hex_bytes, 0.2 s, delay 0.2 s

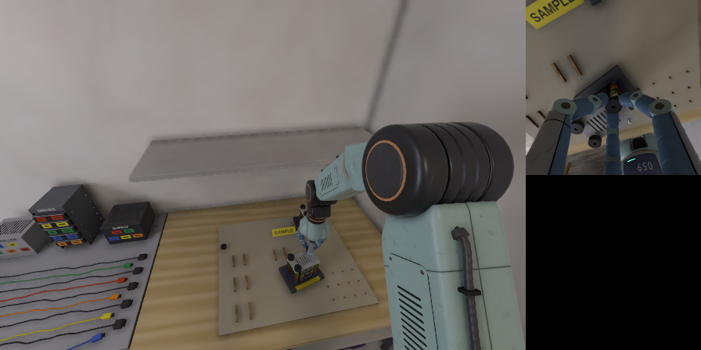R 164 617 451, 0 100 1, 73 1 -68, 19, tips 0 -17 146, 15 9 146, -16 8 146. Base. Camera 734, 0 56 83, 100 0 0

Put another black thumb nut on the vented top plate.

7FA7F98017FF80B898F95800800800800800800800800800800800800
